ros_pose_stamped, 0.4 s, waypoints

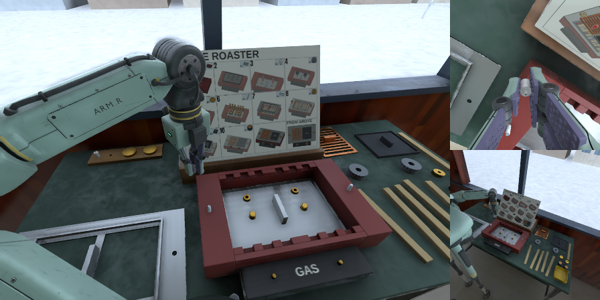R 594 6 125, 0 1 -100, 53 -85 -1, 11. Base. Camera 239 -14 478, 75 -13 -65, -17 -99 0
pose: {position: {x: 0.5941, y: 0.0057, z: 0.1254}, orientation: {x: -0.961, y: -0.278, z: -0.004, w: 0.005}}
gripper: {position: 0.0106}
base: {forward: 0.0000, left: 0.0000, turn_left: 0.000}

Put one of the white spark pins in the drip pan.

pose: {position: {x: 0.5708, y: -0.1411, z: 0.1343}, orientation: {x: -0.991, y: -0.131, z: -0.001, w: 0.001}}
gripper: {position: 0.0000}
base: {forward: 0.0000, left: -0.0002, turn_left: 0.000}
